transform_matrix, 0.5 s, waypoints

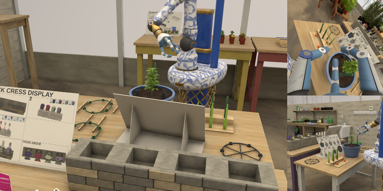R 357 54 355, 37 80 -48, 92 -40 5, 36, tips 0 -26 147, 22 13 146, -22 13 146. Base. Camera 1803 856 769, -76 -53 -39, -57 82 0
matrix: 0.150 0.917 0.369 0.357 0.456 -0.395 0.797 0.054 0.877 0.049 -0.478 0.355; gripper: 0.036; thumb: 0.000 -0.026 0.147; index: 0.022 0.013 0.146; middle: -0.022 0.013 0.146
base: 0.000 0.000 0.000

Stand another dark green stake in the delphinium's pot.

matrix: 0.022 0.998 0.052 0.336 0.838 -0.047 0.543 0.201 0.545 0.031 -0.838 0.300; thumb: 0.000 -0.027 0.147; index: 0.022 0.013 0.147; middle: -0.022 0.014 0.147
